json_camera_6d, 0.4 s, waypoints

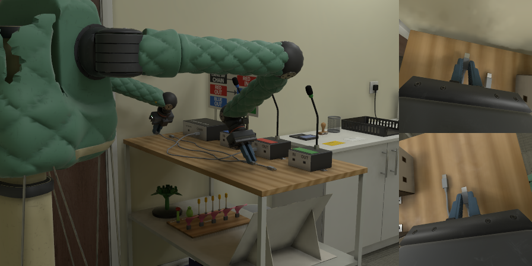R 202 105 2042, 37 86 -34, -80 12 -58, 14. L -218 -12 2639, -33 68 66, 84 -11 52, 14. Base. Camera 529, 0 -98 -19
{"right": {"position": [0.202, 0.105, 2.042], "rotation": [0.464, -0.492, -0.737, -0.804, 0.115, -0.583], "gripper": 0.014}, "left": {"position": [-0.218, -0.012, 2.639], "rotation": [-0.424, -0.730, 0.535, 0.845, -0.106, 0.525], "gripper": 0.014}, "base": [0.000, 0.000, 0.000]}

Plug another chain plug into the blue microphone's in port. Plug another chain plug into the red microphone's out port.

{"right": {"position": [0.205, 0.065, 2.060], "rotation": [0.673, -0.536, -0.509, -0.509, 0.164, -0.845], "gripper": 0.000}, "left": {"position": [-0.154, -0.037, 2.576], "rotation": [-0.106, -0.753, 0.649, 0.991, -0.030, 0.127], "gripper": 0.000}, "base": [0.000, 0.000, 0.000]}
